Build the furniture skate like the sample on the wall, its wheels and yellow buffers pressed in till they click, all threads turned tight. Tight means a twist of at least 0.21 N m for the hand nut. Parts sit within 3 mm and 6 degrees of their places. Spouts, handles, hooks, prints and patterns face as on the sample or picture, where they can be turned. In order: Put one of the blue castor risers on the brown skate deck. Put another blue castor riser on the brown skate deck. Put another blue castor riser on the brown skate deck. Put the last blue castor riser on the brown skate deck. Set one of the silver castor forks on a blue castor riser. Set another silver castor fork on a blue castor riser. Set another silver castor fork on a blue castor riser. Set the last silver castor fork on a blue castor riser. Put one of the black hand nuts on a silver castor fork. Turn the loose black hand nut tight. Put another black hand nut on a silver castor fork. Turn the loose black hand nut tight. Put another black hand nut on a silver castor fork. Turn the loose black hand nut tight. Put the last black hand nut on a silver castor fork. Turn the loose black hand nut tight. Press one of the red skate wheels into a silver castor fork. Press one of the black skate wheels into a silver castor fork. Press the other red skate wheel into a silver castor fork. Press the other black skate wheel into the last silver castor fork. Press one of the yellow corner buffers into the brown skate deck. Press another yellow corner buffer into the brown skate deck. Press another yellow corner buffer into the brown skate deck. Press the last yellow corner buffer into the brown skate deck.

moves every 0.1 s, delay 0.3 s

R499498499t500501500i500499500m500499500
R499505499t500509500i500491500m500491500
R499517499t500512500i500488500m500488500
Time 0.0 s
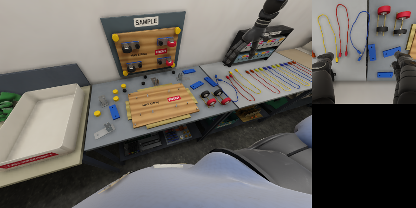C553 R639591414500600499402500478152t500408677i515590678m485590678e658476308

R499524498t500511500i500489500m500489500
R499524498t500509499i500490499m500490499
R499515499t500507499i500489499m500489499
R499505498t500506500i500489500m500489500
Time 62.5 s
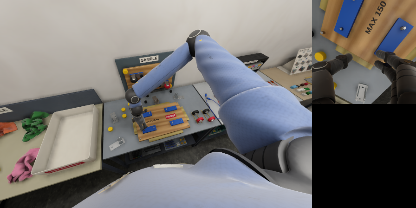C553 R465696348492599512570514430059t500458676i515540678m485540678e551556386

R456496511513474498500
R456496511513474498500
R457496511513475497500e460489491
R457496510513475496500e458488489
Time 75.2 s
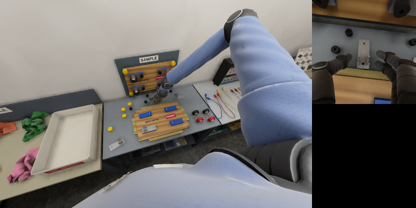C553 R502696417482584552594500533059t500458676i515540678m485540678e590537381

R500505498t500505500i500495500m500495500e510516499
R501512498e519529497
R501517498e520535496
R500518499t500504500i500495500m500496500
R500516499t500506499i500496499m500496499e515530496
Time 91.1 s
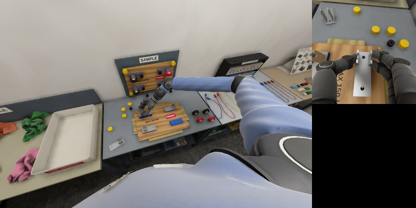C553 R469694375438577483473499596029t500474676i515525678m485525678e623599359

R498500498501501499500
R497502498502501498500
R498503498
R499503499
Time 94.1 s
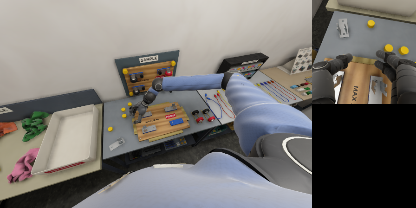C553 R454686352445581479462498592059t500459677i515540678m485540678e610598366

R469507454500492498500e457512507
R470508456500493498500e458513504
R473510460500493498500e461513502
R481513471500495499500e473513499
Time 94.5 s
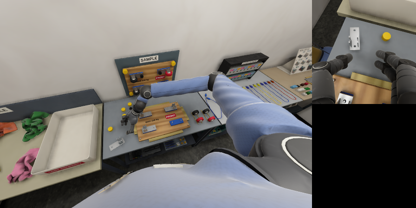C553 R441690332450583473452499588059t500459677i515540678m485540678e592604371

R489512484
R496507493500499500500
hold
hold
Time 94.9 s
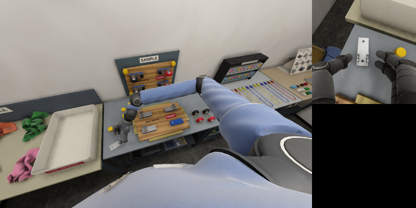C553 R432695318454584470444500583059t500459677i515540678m485540678e575610372

hold
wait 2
R498504498t500505500i500495500m500495500
R498510498
R498515498t500505500m500495500
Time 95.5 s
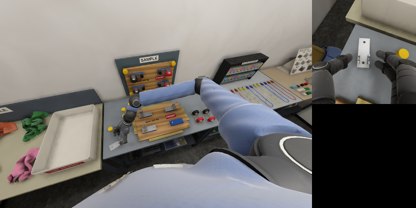C553 R431696317455584469444500583059t500459677i515540678m485540678e574611371

R499517499t500501500i500499500m500499500
R499516499t500507498i500495499m500495499
R500513499t500502500i500497500m500497500
R499507499t500508498i500494499m500494499
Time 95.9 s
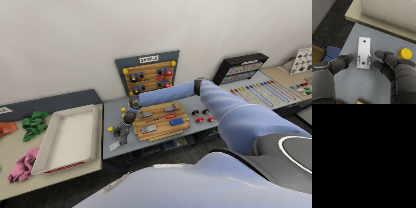C553 R431700317455584469444500583050t500463677i515536678m485536678e573614370

R499502500t500499501i500501501m500500501
Ri500501501
hold
Rt500503500i500496500m500496500
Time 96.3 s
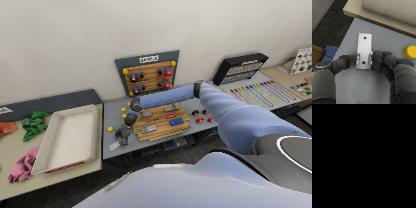C553 R431706316455584469444500583042t500467676i515532678m485532678e574618368

Rt500512500i500487500m500487500
hold
Rt500502499i500497499m500497499
Rt500509496i500494497m500493497
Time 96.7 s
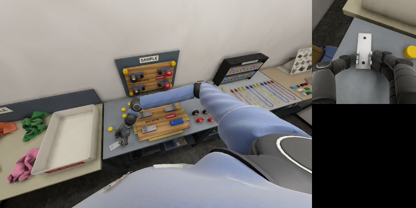C553 R431706317455584469444500583040t500468677i515531678m485531678e574618368

Rt500519492i500487494m500486494
Rt500523491i500483494m500483494
Rm500483494
R499498498t500523491i500482494m500481494
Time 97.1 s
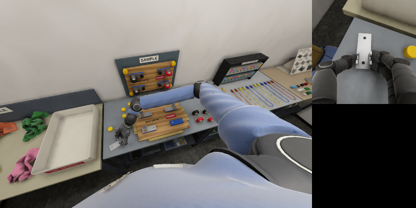C553 R431706317455584469444500583031t500473676i515526678m485526678e574618368

R500491499e501492504
R500482499
R502472500
R506465500
R513459504500501500500e515475510
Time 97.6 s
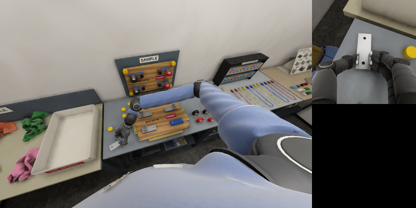C553 R431704317455584469444500583029t500474676i515525678m485525678e573617369

R521457507500502500500e524471509
R531462510500502500500e536473505
R540471512500502500500e546477499
R546483515500503500500e554483492
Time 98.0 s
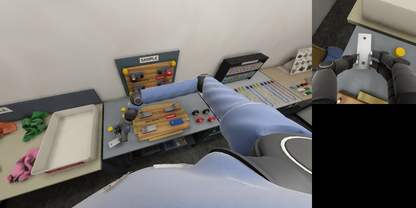C553 R435689318454584470445499584029t500474676i515525678m485525678e577608372

R549491516500503499500e558486487
R549498516500503499500e558488483
R549501516500503500500e558489479
R549503517499503500500e558489476
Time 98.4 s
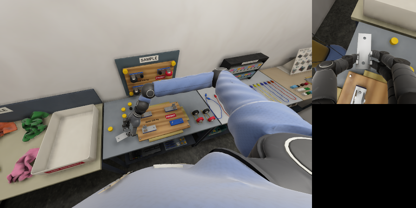C553 R453678324453584473449499586029t500474676i515525678m485525678e595598372

R549502517499503500500e556487474
R550502517500504500500e554488470
R550502516500504499500e553487469
R549502515500503500500e549485468
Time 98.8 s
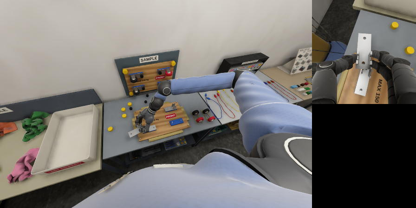C553 R475679332452584475453499588029t500474676i515525678m485525678e619593364

R549502516500503500500e547483467
R550503516500504500500e545483465
R550502516500504500500e542483464
R549502516500503500500e538483465
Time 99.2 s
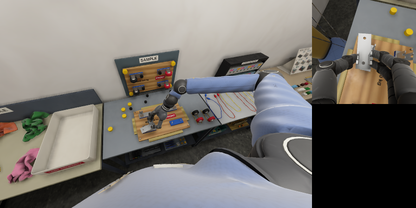C553 R496680340450584478458499591029t500474676i515525678m485525678e641587351

R549502517500503500500e535483465
R550502517500504499500e532485465
R550502516500504499500e529484466
R549504516500503500500e526484468
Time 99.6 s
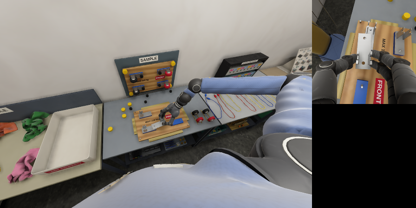C553 R518682347449584480463499593029t500474676i515525678m485525678e659580336

R548507516501503500500e523486469
R545512515501504500500e518491473
R539515512500504500500e514494478
R527517508500503500500e507498488
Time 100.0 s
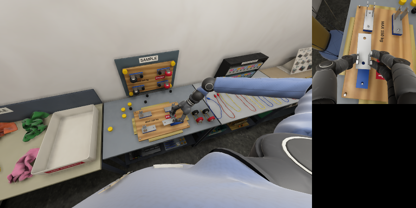C553 R540684355448584483468499595029t500474676i515525678m485525678e671573322

R513515504500502500500
R504509501
hold
hold
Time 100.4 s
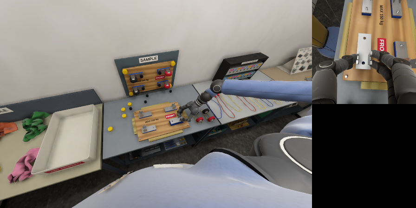C553 R554692361447583486472499596029t500474676i515525678m485525678e677571313

hold
hold
hold
R498499499
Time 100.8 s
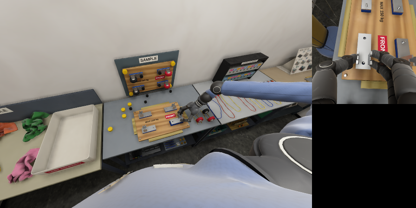C553 R555694361447584486473499596029t500474676i515525678m485525678e677571313

R497500500501500500500
R497502500
R498503499
R499504498500501501500
R500504498
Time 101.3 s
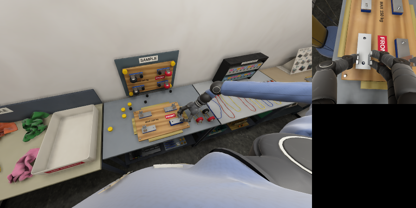C553 R555694361447584486473499596029t500474676i515525678m485525678e677571313

R500504499
R499504499
R499504499
R499504499
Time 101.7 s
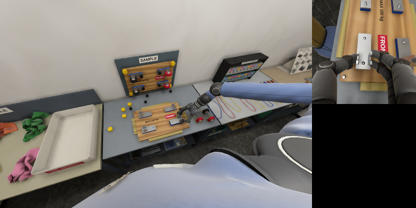C553 R554696361446583487474498596029t500474676i515525678m485525678e677572313

R500503499
R500501499
hold
hold
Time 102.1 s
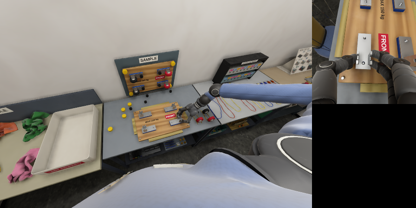C553 R554699361446583487474498596029t500474676i515525678m485525678e676574314

R499500499t500512496i500491497m500490497
R499501499t500499500i500499500m500499500
Rt500498500i500501500m500501500
R499499499t500498500i500503500m500503500
R499497498t500497500i500504500m500504500
R499492498t500492500i500508500m500509500
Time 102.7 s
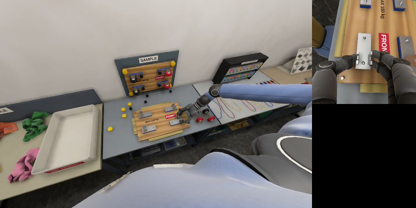C553 R554699361446583487474498596030t500473676i515526678m485525678e676574314

R499478499t500491500i500508500m500509500
R499464499t500494500
R499453499
R499448498500499500500m500501500
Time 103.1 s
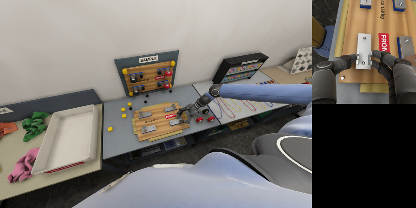C553 R554698361446583487474498596039t500468676i515530678m485530678e676574314

R499446500
R499449503502497500500
R499466514510489501500e501487501
R498485526517480502500e497496507
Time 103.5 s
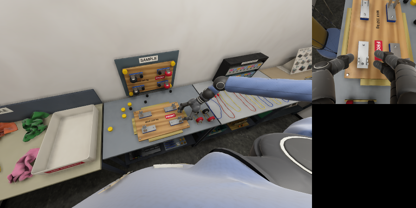C553 R554680361446583488474497596051t500462676i515536678m485537678e680567309

R498502533520475502500e494502512
R499513534522475501500e492506514
R500517534523475501500
R500518532523475500500
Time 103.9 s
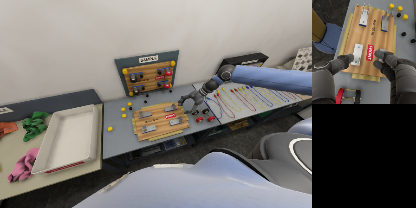C553 R554665368447584491459484590051t500462676i515536678m485537678e680562309

R499517532523475499500
R499517532523475498500
R499518533523475498500
R500518533523475497500
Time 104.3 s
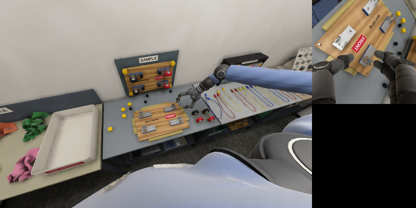C553 R554673383447585498430458558051t500462676i515536678m485537678e677565315

R500518533523475497500e490506514
R500517533523475496500
R500517533523475495500
R500517533523475495500
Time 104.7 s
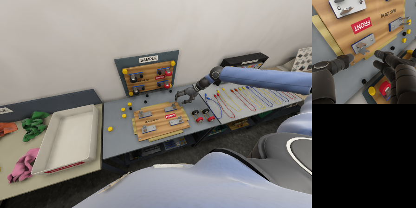C553 R554681398448585507415448511051t500462676i515536678m485537678e673569321

R499518533522475494500
R499517534522476493500
R498516536523476493500e485508517
R498516539521478493500e482506520
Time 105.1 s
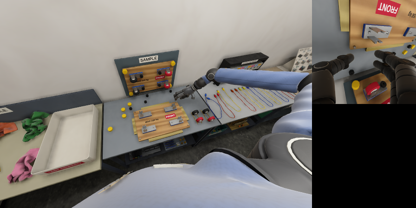C553 R554689413449584515418457461051t500462676i515536678m485537678e668572327

R494511544516484494500
R489506547510490496500
R487503546505496498500
R487503543
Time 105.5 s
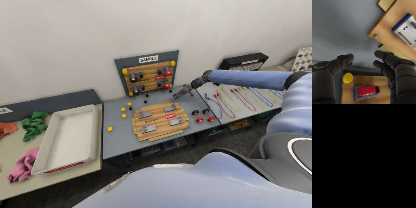C553 R554697430450583523437483424051t500462676i515536678m485537678e661575335

R490505530
R494508516e482506515
R498505505e491503507
hold
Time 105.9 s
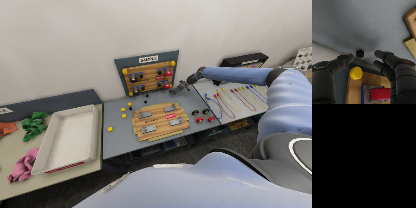C553 R550700450450583526444492417051t500462676i515536678m485537678e649579347

hold
hold
R492502501t500503501i500496500m500495500
R486506502t500504501i500495500
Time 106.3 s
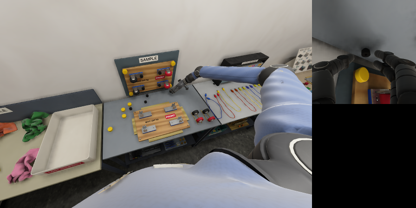C553 R548703454450583526444492418051t500462676i515536678m485537678e645580350

R485508503m500495500
R488509503t500503499m500497499
R491509501t500511497i500492498m500492498
R495507500t500501500i500499500m500499500
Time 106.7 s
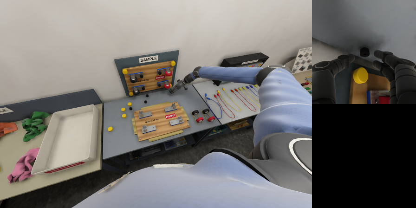C553 R545705455450583526444492418046t500465677i515534678m485534678e643581352

R498503500i500501501m500501501
hold
R499498499
Rm500501500
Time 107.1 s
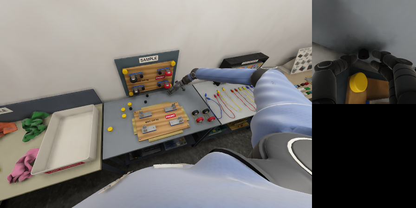C553 R542709456450583526443492418033t500472675i515528677m485528677e639584353

Rt500504500i500496500m500495500
Rt500511500i500495500
Rt500505500i500494500m500495500
Rt500505500i500494500m500494500
Rt500503500i500494500m500495500
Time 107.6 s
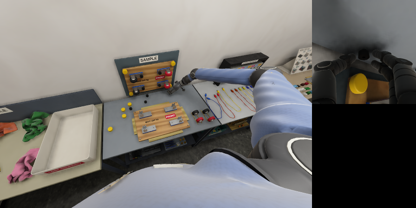C553 R542709456450583526443492418039t500468677i515530678m485530678e639584354

Rt500501500i500499500m500499500
Rt500505499i500496499m500497499
Rt500509497i500493498m500494498
Rt500512496i500490497m500491497
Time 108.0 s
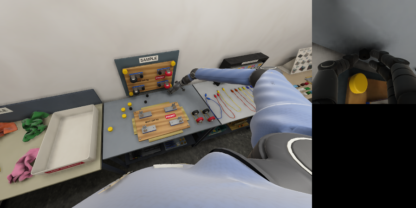C553 R542709456450583526443492418025t500476677i515524678m485523678e639584354

Ri500490497
Rt500509497i500488497m500495499
R499497499t500507498i500490497m500499500
R499495499
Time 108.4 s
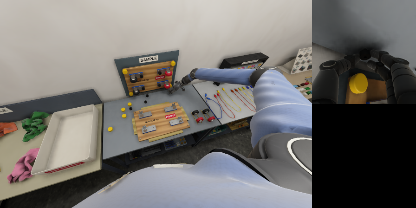C553 R542709456450583526443492418018t500480676i515524678m485518677e639584354

R501493498t500504499i500492498m500502501
R503492497t500501500i500495499m500505502
R506490496t500499500m500505502
R509488496t500501500m500504501
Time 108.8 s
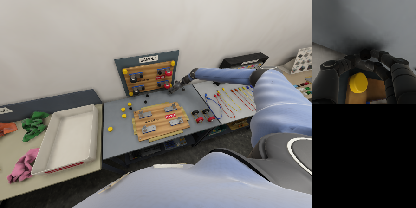C553 R542709456450583526443492418016t500481676i515524678m485514676e639584353

R512488495
R512490492500499499500
R507494479499494498500
R502496466499489497500t500502499i500496499m500501500
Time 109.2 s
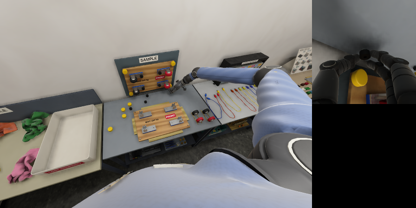C553 R544705455450583527443492418020t500479677i515524679m485518677e642582352

R498495457499485496500i500497499e509488495
R496493452499483496500t500501499e508485497
R491488452499482496500t500503499i500495499e506487498
R486483454499482497500t500504498i500494498m500499499e504488499
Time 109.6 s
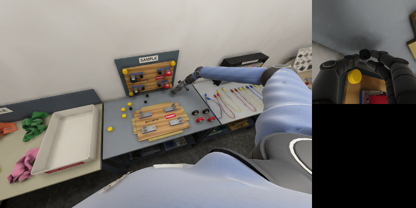C553 R548703447451584522450493414020t500478677i515524679m485519677e647579348

R482478458498482497500t500507498i500492498m500496499
R480475460498481498500t500509497i500491497m500495499
R477473462498481499500t500510497i500490497m500495499
R476473462498482499500t500508497
